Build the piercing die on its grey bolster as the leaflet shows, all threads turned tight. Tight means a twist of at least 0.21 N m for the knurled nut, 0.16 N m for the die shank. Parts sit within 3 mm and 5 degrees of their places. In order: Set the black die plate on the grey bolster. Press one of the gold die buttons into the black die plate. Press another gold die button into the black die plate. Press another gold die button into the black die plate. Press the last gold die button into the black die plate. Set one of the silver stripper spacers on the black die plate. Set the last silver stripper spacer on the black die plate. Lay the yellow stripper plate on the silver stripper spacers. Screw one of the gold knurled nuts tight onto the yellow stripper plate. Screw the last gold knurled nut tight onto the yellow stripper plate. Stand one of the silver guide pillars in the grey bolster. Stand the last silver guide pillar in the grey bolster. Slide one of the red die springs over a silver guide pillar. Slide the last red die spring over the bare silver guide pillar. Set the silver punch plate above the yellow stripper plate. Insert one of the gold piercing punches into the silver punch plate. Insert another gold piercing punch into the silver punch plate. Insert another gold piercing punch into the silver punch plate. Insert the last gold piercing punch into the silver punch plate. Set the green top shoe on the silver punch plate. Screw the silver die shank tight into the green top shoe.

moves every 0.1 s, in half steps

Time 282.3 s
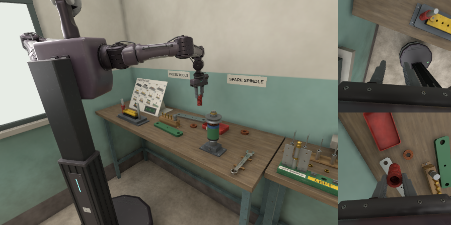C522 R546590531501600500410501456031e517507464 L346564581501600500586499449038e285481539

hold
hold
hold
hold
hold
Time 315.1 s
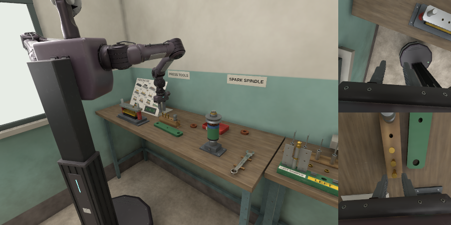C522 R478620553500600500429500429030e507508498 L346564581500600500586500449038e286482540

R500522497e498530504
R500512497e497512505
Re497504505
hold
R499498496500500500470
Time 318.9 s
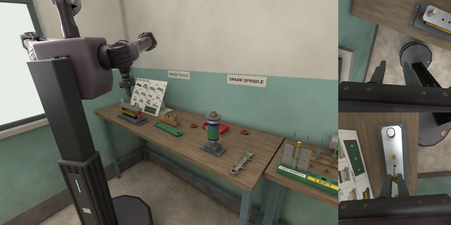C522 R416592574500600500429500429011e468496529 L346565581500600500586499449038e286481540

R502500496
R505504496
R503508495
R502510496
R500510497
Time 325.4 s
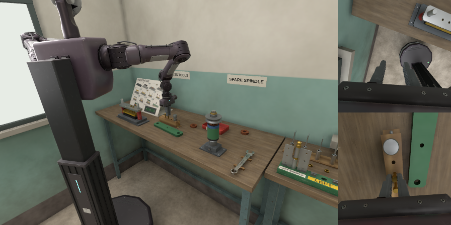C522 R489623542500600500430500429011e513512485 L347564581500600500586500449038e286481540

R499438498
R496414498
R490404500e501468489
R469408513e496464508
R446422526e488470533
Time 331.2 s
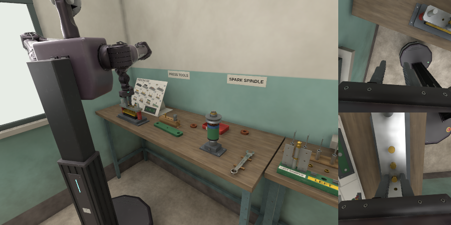C522 R410610579500600500430500429023e459508533 L346565581500600500586499449038e286481540

R535446495
R573466492e550470482
R600490490500500500507
R609502491
R609506485
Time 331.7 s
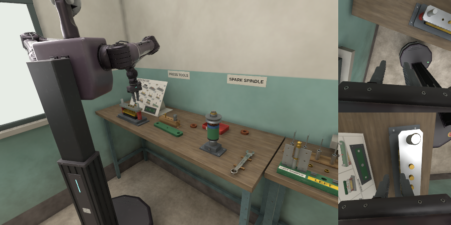C522 R430603578500600500430500429023e474501527 L346564581500600500586499449038e286481540

R606508480
R602508470e561494460
R601508459e557488456
R596506450
R591506438
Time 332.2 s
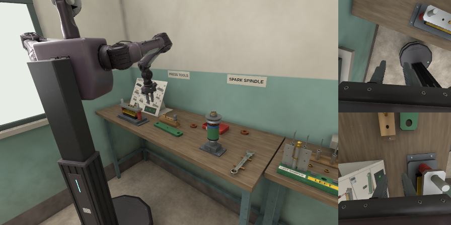C522 R458606570500600500430500429030e492499514 L346565581501600500586499449038e286482540

R586506432
R580508427e561514426
R576512425e556520423
R571520426e547530425
R555532441e533536442
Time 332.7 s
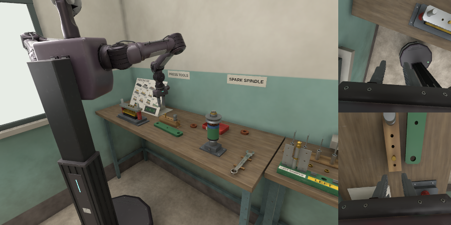C522 R480609551500600500430500429030e509503493 L346564581500600500586499449038e286481540

R531544469e514540476
R511538488e503532497
R500516497
R497502500
hold
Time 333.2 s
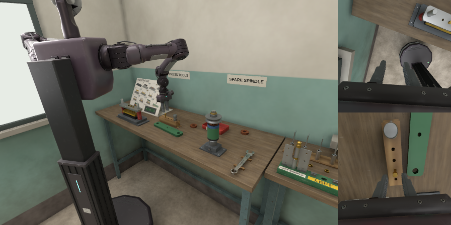C522 R484617547500600500430500429030e511509489 L347565582500600500586500449038e286481540

hold
hold
hold
hold
R498498501
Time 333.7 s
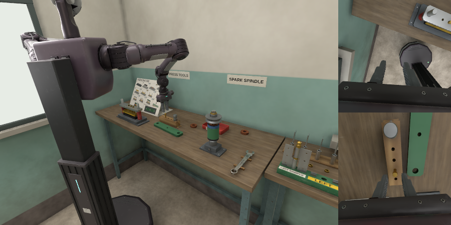C522 R484617547500600500430500429030e511509489 L347564581500600500586500449038e286481540

hold
hold
hold
R499514496
R497530497
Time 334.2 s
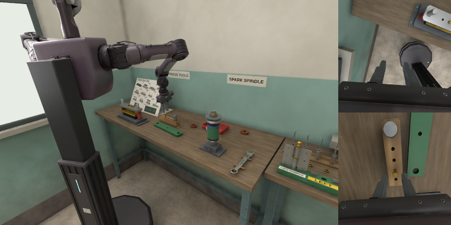C522 R484618547500600500430500429030e511509489 L346564581500600500586500449038e286481540

R497532497
R499524498500498500500
R499512498
hold
hold
R500498497500500500470
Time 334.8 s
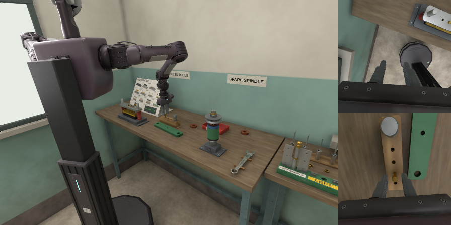C522 R484623547500600500430500428030e510512491 L346564581500600500586500449038e286481540

hold
hold
hold
hold
hold
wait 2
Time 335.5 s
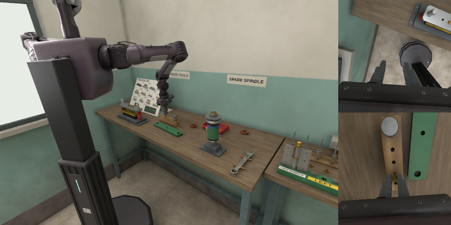C522 R484623547500600500430500428011e510512491 L346564581500600500586500449038e286481540

R499466498
R496432498
R488408502
R477404506e497462503
R445426524e484466534
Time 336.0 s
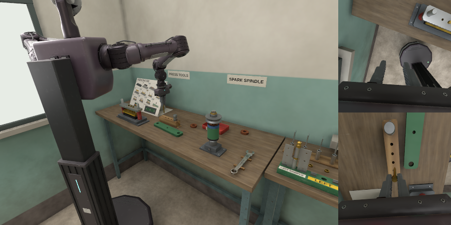C522 R482606548500600500430500428011e512505488 L347564581500600500586500449038e286481540

R417456540e468478565
R402472547
R400474548
R400476546e444488577
R401476543e433472576
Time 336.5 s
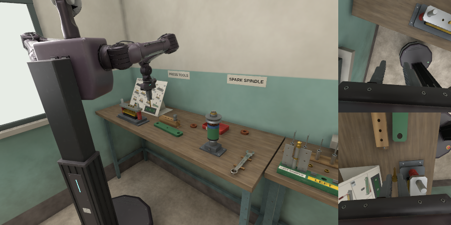C522 R453596562500600500430500428011e500501507 L346564582500600500586500449038e286482540

R403474543e425474572
R403474543e422484566
R400474546e416482561
R403476546e411482555
R406476546e406488549
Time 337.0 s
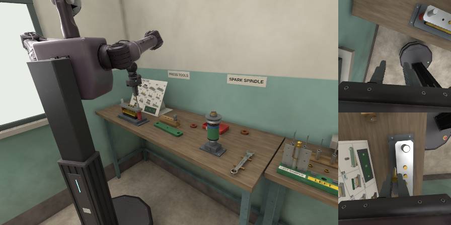C522 R426590575500600499430500428011e478494524 L346565582500600500586500449038e286481540

R405476545e403496543
R405480545e401504537
R411492540501502502500e398504530
R441518525e422504518
R475536510e458518511
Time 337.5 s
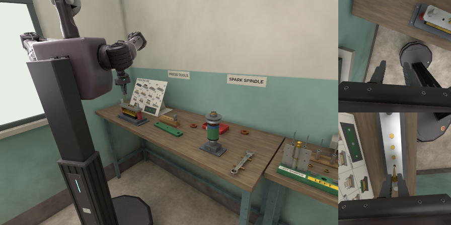C522 R404590585500600499430500429011e453494532 L346565581501600500586499449038e286481540

R497528500
hold
R505500496
hold
hold
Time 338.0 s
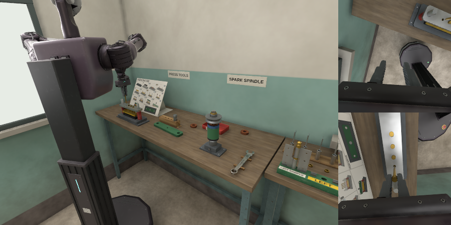C522 R404592585500600500430500429011e452496533 L346564581500600500586500449038e286481540

R500502497
R503506497500500497500
R505508496
R505508496
R503510497
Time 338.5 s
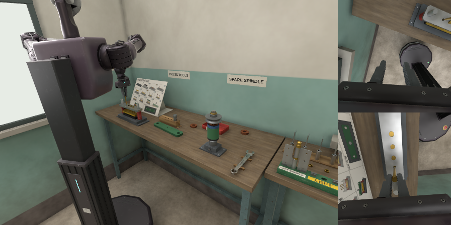C522 R404594585501600500430500429011e451497533 L346565581500600500586499449038e286481540

R502510496
R502510496
R502514496
R500530497
R500548497
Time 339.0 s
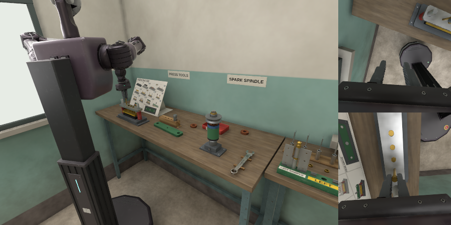C522 R404601585501600500430500429011e450500534 L346565581500600500586499449038e286481540

R502554496
R502552496
R502538496
R502522496
R502508496
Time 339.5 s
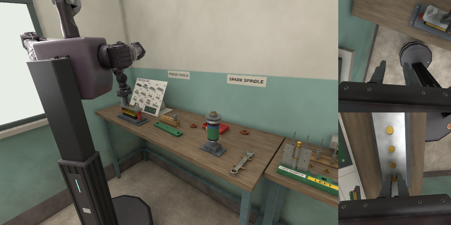C522 R404611585501600500430501429011e448508534 L346565581500600500586499449038e286481540

hold
hold
hold
R500500497500500500512
hold
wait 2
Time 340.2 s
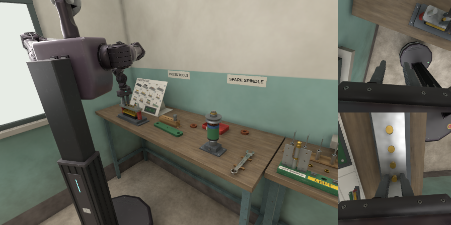C522 R404612585501600500430501429023e448508535 L346565581500600500586499449038e286481540

R502492496
R503466495
R508436494e515458496
R522416479e535442489
R540414464500500500540e557440481
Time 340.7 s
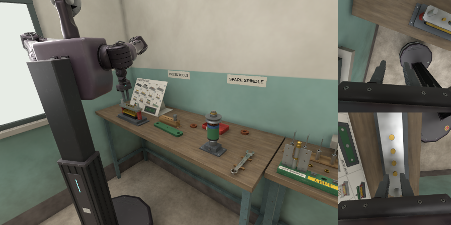C522 R407597583501600500430501429023e453500533 L346565582501600500586499449038e286481540

R564442445502502499540e579456474
R581476431502502499540e591474466
R584502426502502499540e589492463
R584516426500504497540e583498460
R584520426500502497533e575500456
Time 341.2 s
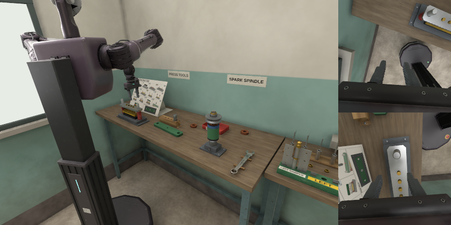C522 R429595565503600502428503431062e478493523 L346564581500600500586499449038e286481540

R584520426500502497500
R584520426502502499500
R584522426502502499500
R584522426502502499500
R584520426502504496500e567522421
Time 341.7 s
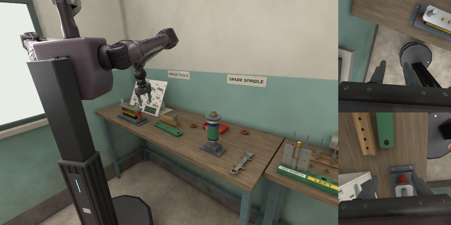C522 R452601545504600504427506432073e499495506 L346564581501600500586499449038e286481540

R584520429e565532413
R582520427502502499500e559542402
R584522426502502499500e552536390
R582526427502502496500e539540390
R575540433502502496500e527548395
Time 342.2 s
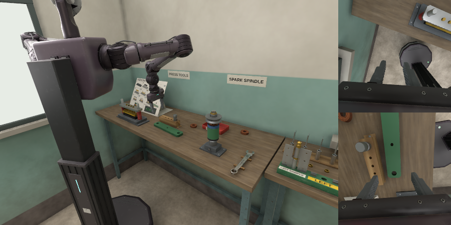C522 R475607526507600506426509434073e515505477 L347564581500600500586499449038e286481540

R570556440502504499500e515544405 Le507500505
R554576453502502499500e505538437
R536588468e499534477
R517580483
R506560495
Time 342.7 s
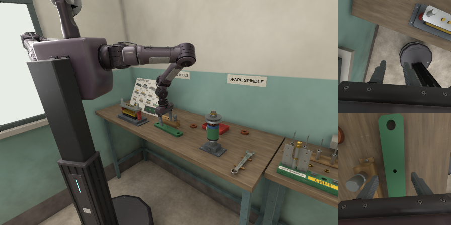C522 R486628517507600506425510435073e517515463 L347564581500600500586500449038e286481540

R499532498502502499500
R497508497
hold
hold
R500516500
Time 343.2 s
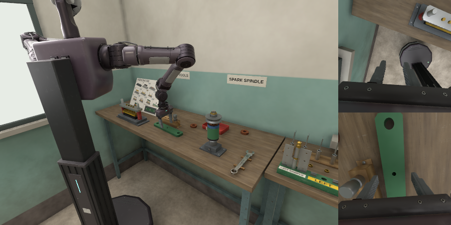C522 R486631517508599507424510435073e517516464 L346564581500600500586500449038e286481540

R498534501498500501500
R497536500e498518520
R496528498e497518513
R494516492498500504500
R488504489497500505500
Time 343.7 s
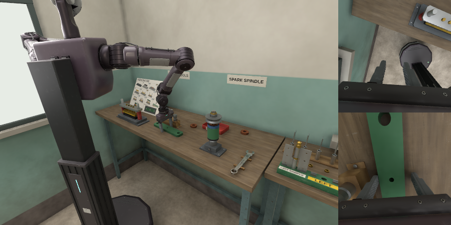C522 R485639516505600505424507435073e516520468 L347564581500600500586500449038e286482540

R487500487495500507500
R485500489495500507500
R483502486494500508500
R482502484494500508500
R484502484495498504460
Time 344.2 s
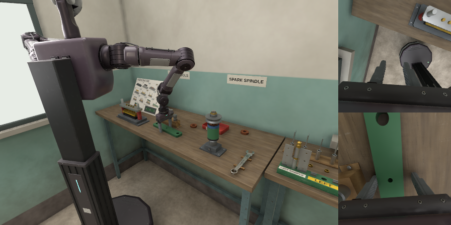C522 R483639515501600501424501435075e516520468 L347565582500600500586500449038e286482540

R487500487497498503460
R491500489497500503460
R492500491498500501500
hold
R492498491498500501460
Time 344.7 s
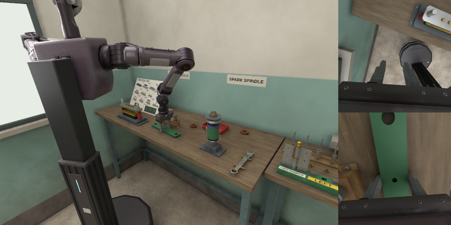C522 R483640515500600501424501435056e516520469 L347564581500600500586500449038e286482540

R494498492498500501490
R495498494498500501490
R495498494498500501490
hold
hold
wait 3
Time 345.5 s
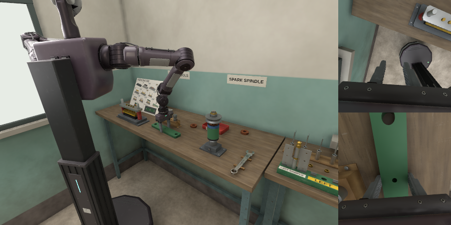C522 R483640514500600501424501435056e516520469 L347564581500600500586500449038e286482540

R493468495
R493436498
R492406519
R488384533502498499500
R483390555
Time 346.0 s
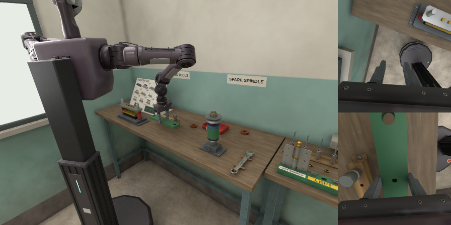C522 R481624517500600499424499435056e517516464 L347564581500600500586500449038e286482540

R478412575503496500500e496474552
R476434590
R475446598502496499500
R469454598
R464454595
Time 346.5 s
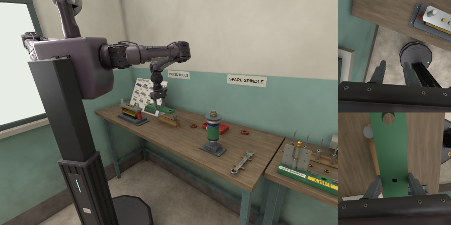C522 R475609540500600499426499433056e513512484 L347565582500600500586500449038e286481540

R457454590503496500500
R451454585e456482588 Le505500503
R442456581501496502500e444464590 Le505500503
R438456579e436450586
R433454573503496500500e430456578
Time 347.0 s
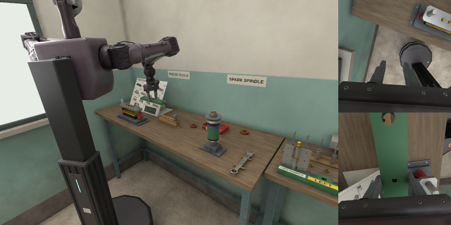C522 R459599566499600499428499431056e500505507 L347565582500600500586500449038e286481540

R428454567e425462572 Le508496506
R421456562503496500500e421470568
R420458560503496500500e417482563
R422468556e413496558
R428478554501498502500e413500551
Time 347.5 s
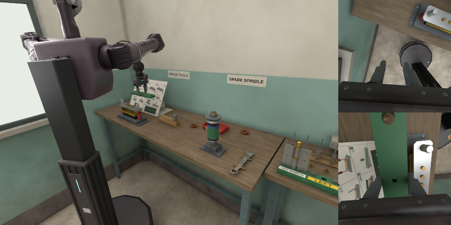C522 R438592584500600499430499429056e479498524 L346565582500600500586500449038e286481540

R453504534e438516535
R483522511e467522519
R502518496e486516509
Re491506505
hold
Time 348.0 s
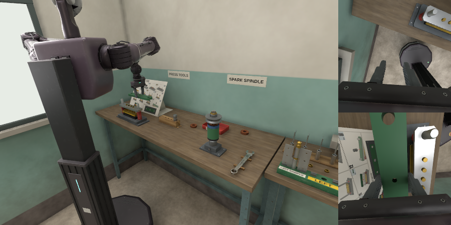C522 R433597587499600500430499429056e472502528 L347565582500600500586500449038e286481540

hold
hold
hold
hold
R502488493
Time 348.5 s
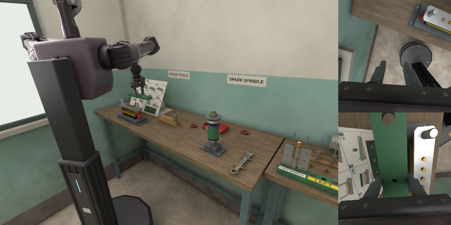C522 R433597588499600500430499429056e472502528 L346565582501600500586499449038e286481540

hold
hold
hold
hold
R474488485
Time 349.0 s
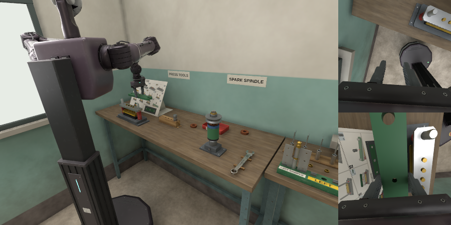C522 R433597587499600500430499429056e472502528 L346565582500600500586499449038e286481540

R447490471
R427492459
R426492457502498499500e469502513
R434490464e466496512
R450490471e469490510
